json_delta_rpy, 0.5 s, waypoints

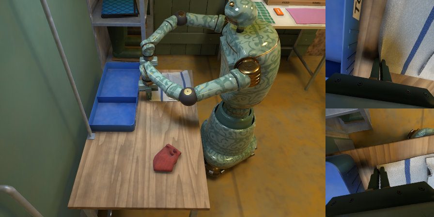R 612 -111 814, -2 0 -100, -100 -5 2, 6. L 605 123 815, -1 0 -100, -100 -6 1, 5. Base. Camera 524 1145 1796, 0 -69 -72, -100 0 1

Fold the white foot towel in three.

{"right": {"position": {"x": -6.1, "y": -1.1, "z": -9.4}, "rotation": {"roll": 0.0, "pitch": -0.6, "yaw": 0.0}, "grip": 0.00}, "left": {"position": {"x": -5.6, "y": -0.1, "z": -6.6}, "rotation": {"roll": 0.0, "pitch": -0.8, "yaw": 0.0}}, "base": {"forward": -0.1, "left": 0.0, "turn_left": 0.0}}
